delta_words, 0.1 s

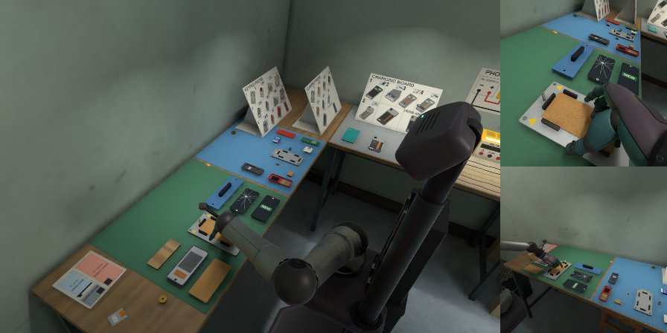R -76 967 830, -38 91 14, 41 3 91, 58, tips 15 -3 124, 15 96 125, 6 44 74, -10 42 64, -22 39 59. Base. Camera 1012, 3 62 79, 100 -5 0

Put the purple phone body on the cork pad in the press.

R left 20 up 23 near 31 tipaway 1 ccw 18 close 1t500500500i500500500m500500500r500499501l501500499 B500500500
